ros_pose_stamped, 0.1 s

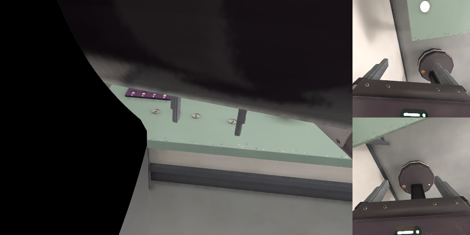R 373 41 176, 0 0 -100, 0 -100 0, 110. L 418 411 176, 0 0 -100, 0 -100 0, 110. Base. Camera -67 -39 469, 80 26 -54, 32 -95 3
right_pose: {position: {x: 0.3734, y: 0.0411, z: 0.1764}, orientation: {x: 1.000, y: 0.000, z: -0.001, w: 0.001}}
right_gripper: {position: 0.1100}
left_pose: {position: {x: 0.4179, y: 0.4113, z: 0.1758}, orientation: {x: 1.000, y: 0.000, z: -0.001, w: 0.001}}
left_gripper: {position: 0.1100}
base: {forward: 0.0000, left: 0.0000, turn_left: 0.000}

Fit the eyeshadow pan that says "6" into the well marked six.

right_pose: {position: {x: 0.3724, y: 0.0422, z: 0.1771}, orientation: {x: 1.000, y: 0.000, z: -0.001, w: 0.000}}
left_pose: {position: {x: 0.4166, y: 0.4123, z: 0.1760}, orientation: {x: 1.000, y: 0.000, z: -0.001, w: 0.001}}
base: {forward: 0.0056, left: -0.0029, turn_left: 0.000}
